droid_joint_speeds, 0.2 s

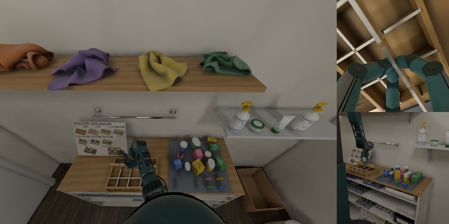R joints -33 21 69 40 -90 84, 396 290 104, 4 4 -100, 60 -80 0, 0, tips 0 -6 152, 11 6 152, -6 3 152. Torso joints 824. Base. Head 8 44. Camera 111 13 943, 71 10 -69, 14 -99 0

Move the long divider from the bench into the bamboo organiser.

[-0.04, 0.02, -0.16, 0.00, 0.10, -0.14, 0.87, 0.000, 0.000, 0.000, 0.000, 0.000, 0.000, 0.000, 0.000, 0.000, 0.000, 0.000, 0.000, 0.00, 0.00, 0.00]
